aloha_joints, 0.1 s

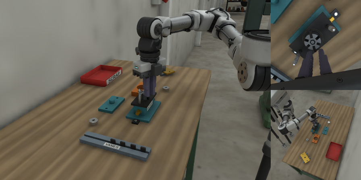R joints 69 103 -76 134 -71 91 -84, 572 1 972, 0 0 -100, -50 -86 0, 15. Torso joints 610. Base. Camera 347 662 1316, 35 -83 -43, -92 -38 -2
[1.206, 1.795, -1.331, 2.331, -1.242, 1.589, -1.458, 0.13, 0.610, 0.000, 0.000, 0.000]

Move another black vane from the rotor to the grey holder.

[1.205, 1.785, -1.356, 2.341, -1.268, 1.576, -1.454, 0.13, 0.610, 0.000, 0.000, 0.000]
